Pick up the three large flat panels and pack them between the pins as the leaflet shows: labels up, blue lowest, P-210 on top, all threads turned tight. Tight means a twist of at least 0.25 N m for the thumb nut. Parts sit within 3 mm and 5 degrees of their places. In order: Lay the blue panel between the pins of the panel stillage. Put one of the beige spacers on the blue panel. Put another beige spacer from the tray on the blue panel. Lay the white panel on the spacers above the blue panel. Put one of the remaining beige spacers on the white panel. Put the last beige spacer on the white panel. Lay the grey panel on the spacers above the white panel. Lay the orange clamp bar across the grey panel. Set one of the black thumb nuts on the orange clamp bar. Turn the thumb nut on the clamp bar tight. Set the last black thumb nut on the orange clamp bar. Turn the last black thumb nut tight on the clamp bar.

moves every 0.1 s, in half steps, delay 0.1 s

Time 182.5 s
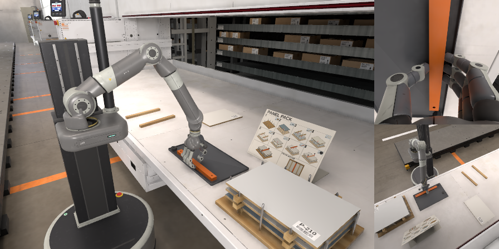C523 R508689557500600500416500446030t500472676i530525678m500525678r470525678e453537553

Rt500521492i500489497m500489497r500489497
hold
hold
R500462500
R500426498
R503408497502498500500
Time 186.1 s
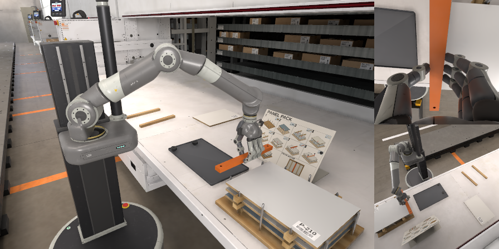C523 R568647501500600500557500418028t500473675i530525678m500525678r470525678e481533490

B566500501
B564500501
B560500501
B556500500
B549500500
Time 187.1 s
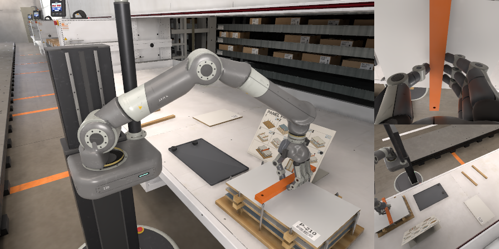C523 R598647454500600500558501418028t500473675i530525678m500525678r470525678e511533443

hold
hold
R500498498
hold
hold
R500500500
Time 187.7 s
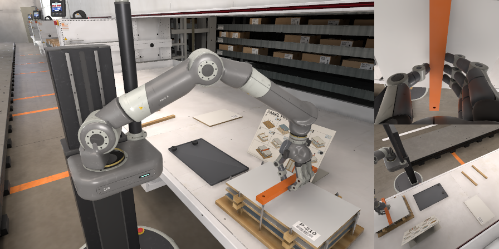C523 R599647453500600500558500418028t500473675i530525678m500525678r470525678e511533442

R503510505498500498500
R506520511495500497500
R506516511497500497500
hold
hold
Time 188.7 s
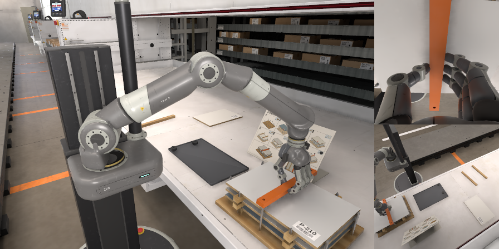C523 R600652455502600498557498418028t500473675i530525678m500525678r470525678e513535444

R500522500
R500528500
R500526500
R500516500
R498508500
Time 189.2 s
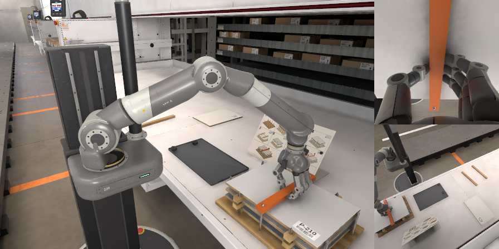C523 R600659455502600498557498418028t500473675i530525678m500525678r470525678e514539444

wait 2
Rt500515495i500492497m500491497r500492497
Rt500505498i500497499m500497499r500497499
Rt500499500i500501500m500501500r500501500
Rt500498500i500502500m500502500r500502500
Rt500497500i500503500m500503500r500503500
Rt500496500i500504500m500504500r500504500
Rt500494500i500506500m500506500r500505500
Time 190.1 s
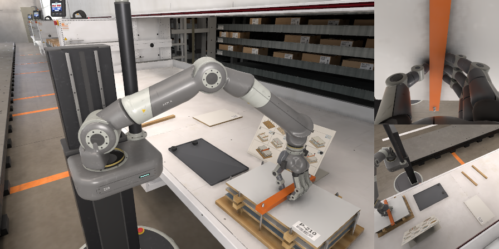C523 R600660455502600498557498418034t500470676i530528678m500528678r470528678e515539444

Rr500504500
Rt500497500r500503500
hold
R500494500t500497500i500503500m500503500r500503500
R497456505500496500500
R492420518500490500500
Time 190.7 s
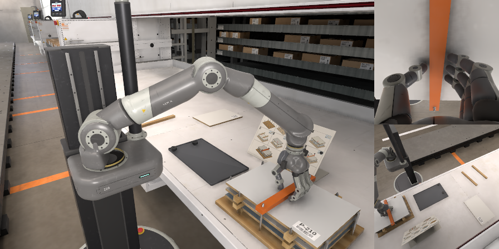C523 R600659455502600498557498418046t500464676i530534678m500534678r470533678e515539444

R478430552500474500500r500501500
R465470583500458502500
R458494601499452504500
R458498601498450502500
R458498601500448502500
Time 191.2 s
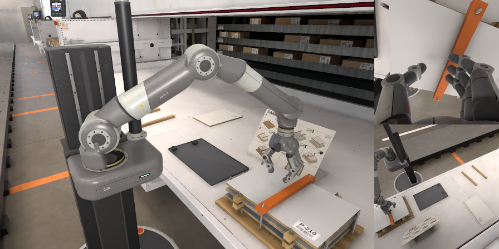C523 R593647471501600499578498438050t500462676i530536678m500536678r470535678e508530449

R458498601502448502500
R458500601500450502500
R456500601500450502500
R458500601500450502500
R460498592500454502500
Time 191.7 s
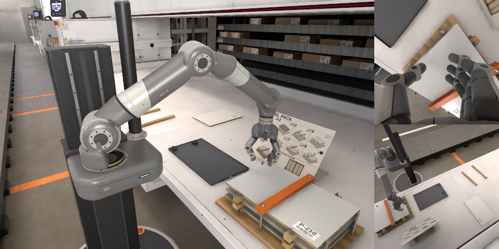C523 R581647499501600499598499482050t500462676i530536678m500536678r470535678e505529458

R476498558500472502500
R492498520502490500500
R500500498502500500500
hold
hold
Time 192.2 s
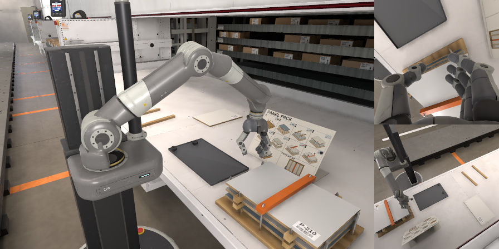C523 R576647512500600500600500505050t500462676i530536678m500536678r470535678e504530463

R502498500 B496500500
B488500500
B480500500
B472500500
B464500500
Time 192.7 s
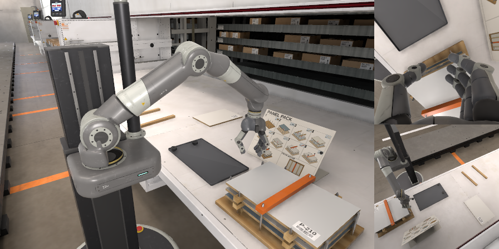C523 R574646516500600500600500505050t500462676i530536678m500536678r470535678e502530467

B457500500
B451500500
B445500500
B440500500
B436500500
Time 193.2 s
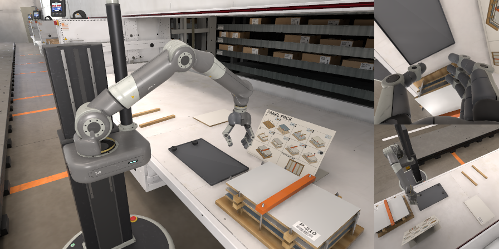C523 R560646537500600500600500504050t500462676i530536678m500536678r470535678e488530488

B433500500
B431500500
B430500501
B431500501
B432500500
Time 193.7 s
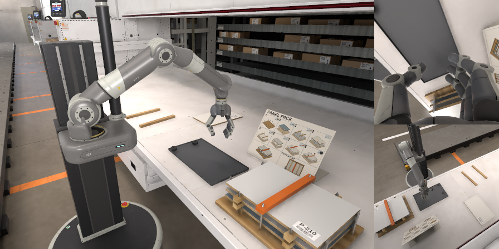C523 R540646568500600500600500505050t500462676i530536678m500536678r470535678e469530519

B433500500
B437500500
B441500500
R500500498 B446500501
B452500501
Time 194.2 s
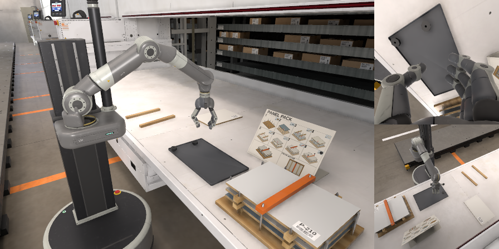C523 R521646598500600500600500505050t500462676i530536678m500536678r470535678e449530549

B459500500
B466500500
B473500500
B481500500
B490500500
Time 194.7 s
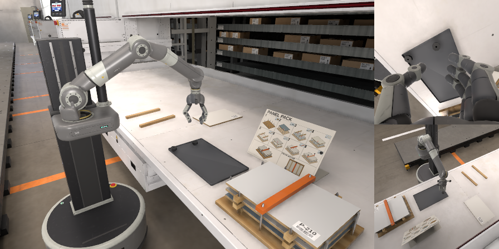C523 R509646617500600500600500505050t500462676i530536678m500536678r470535678e438530568

hold
hold
hold
hold
hold
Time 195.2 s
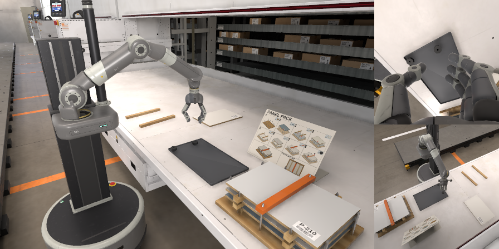C523 R508646619500600500600500505050t500462676i530536678m500536678r470535678e436530570

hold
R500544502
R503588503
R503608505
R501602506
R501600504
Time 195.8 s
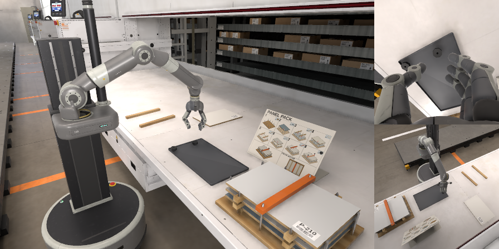C523 R509662619499600500600501505050t500462676i530536678m500536678r470535678e441539572

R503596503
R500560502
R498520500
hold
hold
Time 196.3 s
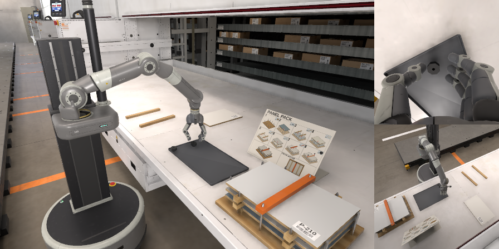C523 R509681620500600500600500505050t500462676i530536678m500536678r470535678e445551575

hold
R496498491500522500500
R492498481500546500500
R490498480500554500500
R491500479500554500500
